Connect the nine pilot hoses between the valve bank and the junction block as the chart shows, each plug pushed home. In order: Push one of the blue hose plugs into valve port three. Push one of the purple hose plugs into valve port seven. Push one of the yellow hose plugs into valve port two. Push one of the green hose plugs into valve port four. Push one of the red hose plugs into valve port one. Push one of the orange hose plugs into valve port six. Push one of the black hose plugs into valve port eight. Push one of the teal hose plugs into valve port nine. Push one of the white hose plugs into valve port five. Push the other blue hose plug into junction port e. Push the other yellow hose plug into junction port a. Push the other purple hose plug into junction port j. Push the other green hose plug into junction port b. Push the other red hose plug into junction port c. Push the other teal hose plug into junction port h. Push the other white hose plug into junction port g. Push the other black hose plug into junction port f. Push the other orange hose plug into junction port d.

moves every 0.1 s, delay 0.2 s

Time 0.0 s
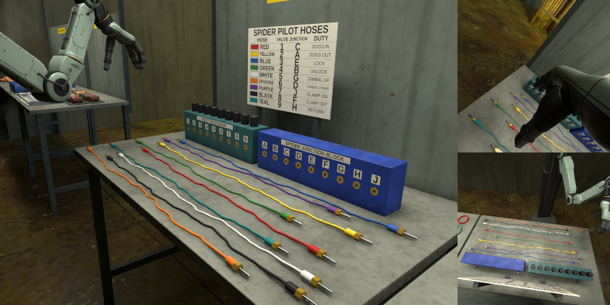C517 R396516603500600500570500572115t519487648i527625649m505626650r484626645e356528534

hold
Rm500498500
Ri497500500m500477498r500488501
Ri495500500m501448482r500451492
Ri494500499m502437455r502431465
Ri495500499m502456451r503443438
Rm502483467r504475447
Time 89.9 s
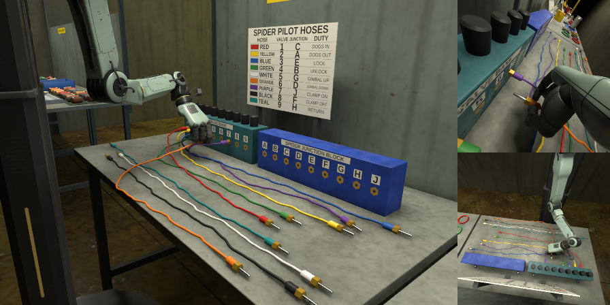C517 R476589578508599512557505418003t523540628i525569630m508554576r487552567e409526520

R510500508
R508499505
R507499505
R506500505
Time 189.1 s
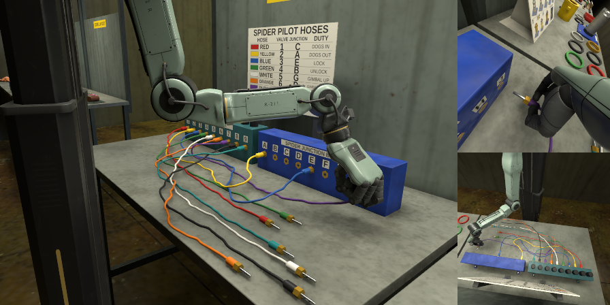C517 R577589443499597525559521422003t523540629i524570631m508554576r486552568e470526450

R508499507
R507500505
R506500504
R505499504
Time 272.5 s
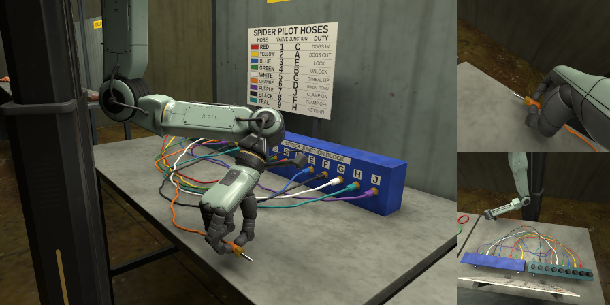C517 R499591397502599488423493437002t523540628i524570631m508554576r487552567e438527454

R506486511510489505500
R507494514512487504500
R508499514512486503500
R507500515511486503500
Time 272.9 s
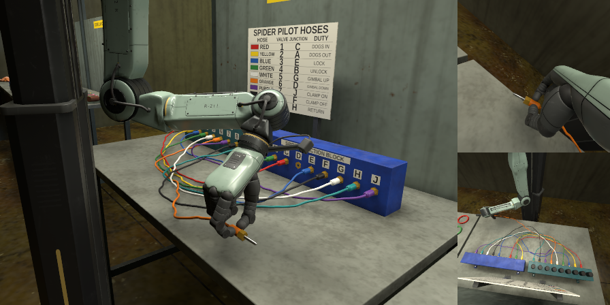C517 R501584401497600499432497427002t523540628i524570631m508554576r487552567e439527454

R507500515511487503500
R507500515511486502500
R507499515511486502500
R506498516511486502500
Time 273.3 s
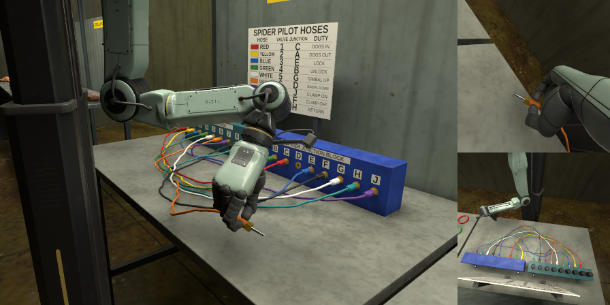C517 R504585408490598515448508415002t523540628i524570631m508554576r487552567e439527454

R506498516511485501500
R506498516510485501500
R507498518509485501500
R511497524508484500500
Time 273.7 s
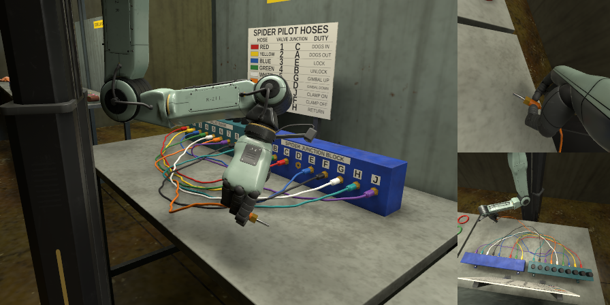C517 R506584416483595528469521408002t523540628i524570631m508554576r487552567e439527453

R514498532506483499500
R515498538505483498500
R515498543504483498500t500508497
R515498546502484497500
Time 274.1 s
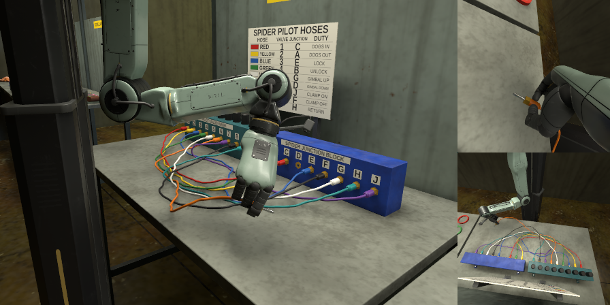C517 R512583430475592531496531405002t523540628i524570631m508554576r487552567e439527452

R514498547500486495500
R514497546499489493500
R513497545498492491500
R512497545498493489500
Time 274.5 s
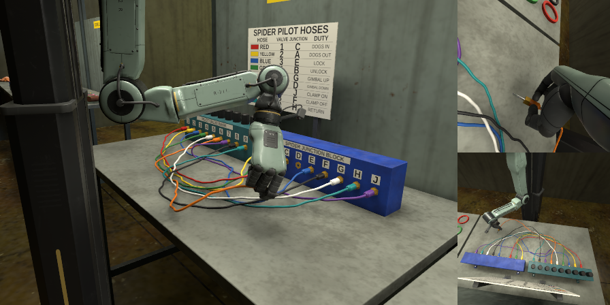C517 R518582448474593525517530406003t522540629i524570631m508554576r487552567e439527448

R512497546499493488500
R513497548500492488500
R514498549500492488500
R514502548502491488500
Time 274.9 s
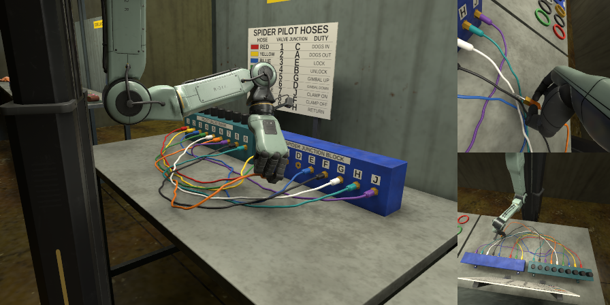C517 R525581470488598518535521409003t522540629i524570631m508554576r487552567e442527446

R515508547503489489500
R513514537504490492500
R511519522504492496500
R508516510503494498500
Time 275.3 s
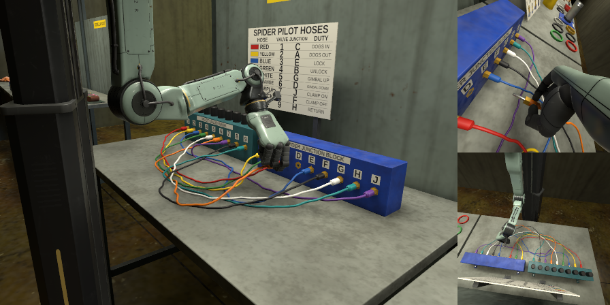C517 R531583488499598518549516415003t522540629i524570631m508554576r487552567e447527447

R504507503
hold
hold
R504501503501501499500i502489493
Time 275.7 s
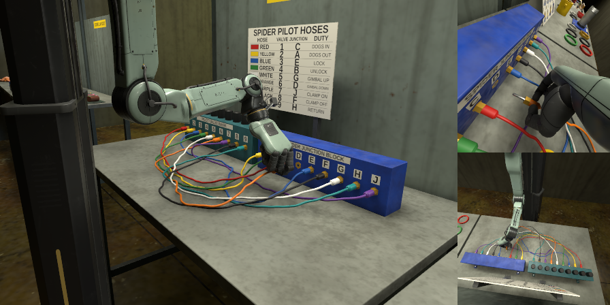C517 R534588492500598521556517419003t522540629i524570631m508554576r487552567e447528448

R510503507501501498500
R513503509501500498500
R514503510501500498500
R512501509501501498500
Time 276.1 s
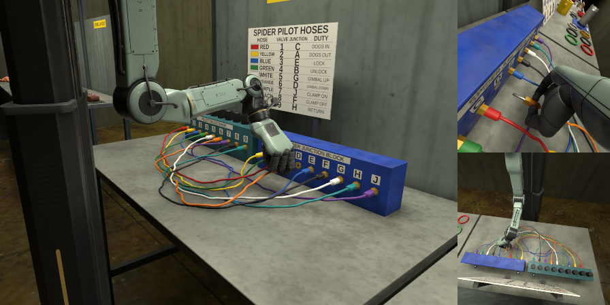C517 R537589494502597522555517419003t522540629i524570631m508554576r487552567e449528449

R510500507
R508499506
R507499506
R506500505
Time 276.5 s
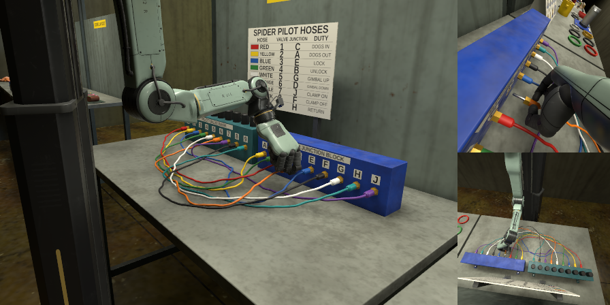C517 R542589498504597523555517418003t522540629i524570631m508554576r487552567e453528453

R505500504
R503500502
hold
hold
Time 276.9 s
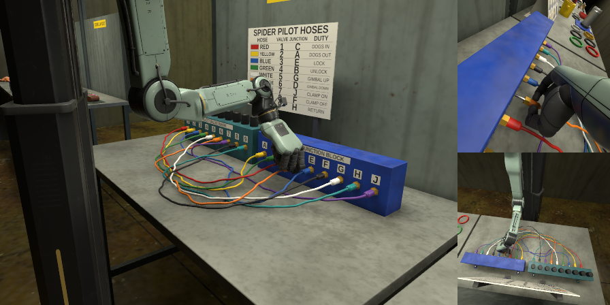C517 R545589500504597523555517418003t522540629i524570631m508554576r487552567e455527454

R503499502
R506499504t500507498i502490494
R508500506t500506498
R508500507t501505498i502493495
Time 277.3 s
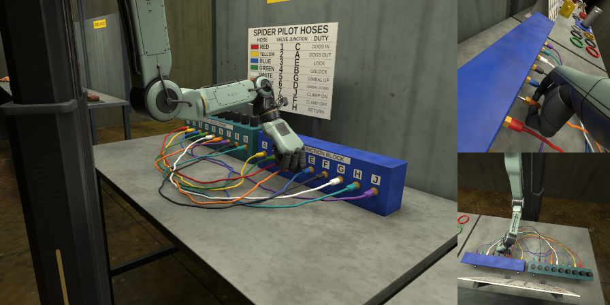C517 R546589500504597523555517418003t522540629i524570631m508554576r487552567e456527455

R506499505t501502499i500498498
R503500503t501500500i500501501
R502500502t501500500i500501501
R500499499t501499500i500501500
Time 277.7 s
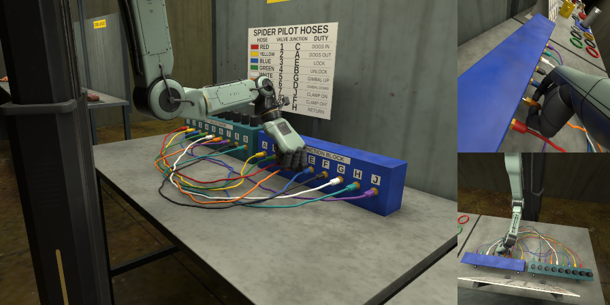C517 R547589501505597523555517418003t521539629i524570631m508554576r487552567e458527456

R489499491501497500500t500498500i500502500
R480501484501496500500t500503500i500499499m500499514r500497512
R484502488t500506500
R494502496i500499499r500498509
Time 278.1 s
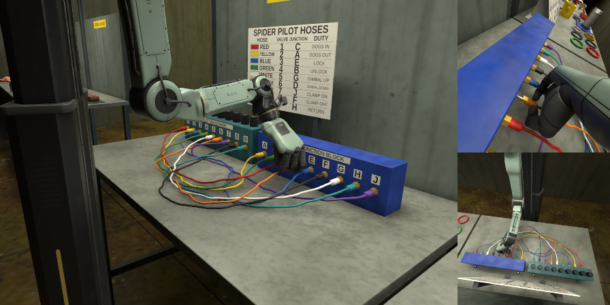C517 R542589498504597524557517420004t522539629i524571631m508553579r487550571e452528452

Rt500505500
hold
R501500501t500504500
R500500501t500504500
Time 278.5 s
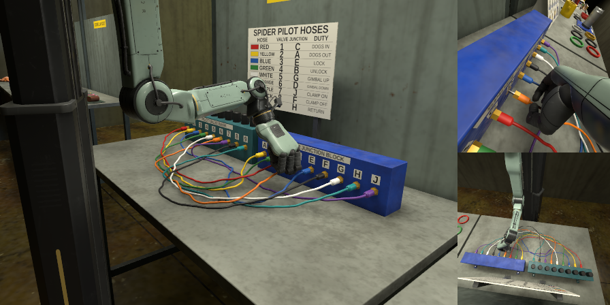C517 R541590497504597524558517420000t522546629i524570630m508553589r487548579e451528451

Rt500504500
Rt500504499
Rt500504499
R500500500t500505499
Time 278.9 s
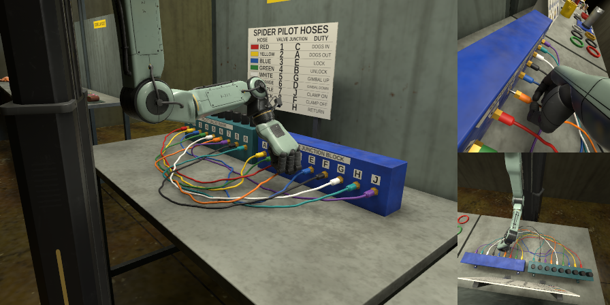C517 R541590498504597524558517420000t522549629i524570630m508553589r487548579e451528451

hold
R500499501t501503498i501496499
R501500503t502510493i502489494m500499497r500501497
R505500505t503516489i503483490m500499496r500500496
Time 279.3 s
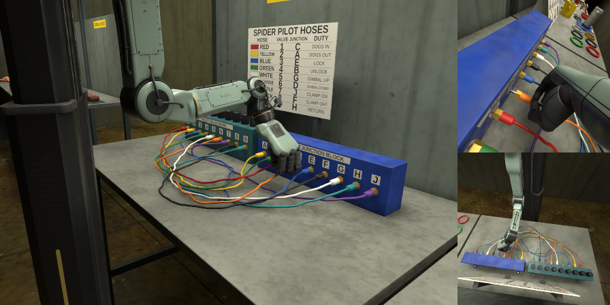C517 R541589498504597524558517420000t522551629i524571631m508553589r487548579e451528451

R509499508t504518488i504482490
R512499510m500500496r500500497
R515499512i499483490m500500496r500500497
R516500512m500500496r500500497
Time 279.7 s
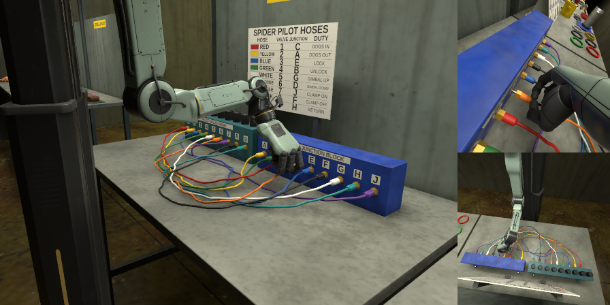C517 R543590499504597523557517420000t521551629i524569630m508552584r487549574e454528453

R517499514m500500496r500501497
R513500511m500500496r500501497
R511499509m500500496r500501497
Rm500501497r500501497
